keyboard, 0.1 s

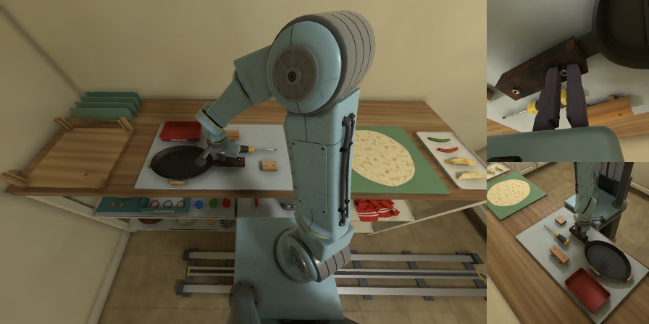R -89 518 368, 0 100 0, -95 0 33, 8. Camera 590, 0 83 55, 100 0 0

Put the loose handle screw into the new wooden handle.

> s1 q12 x7
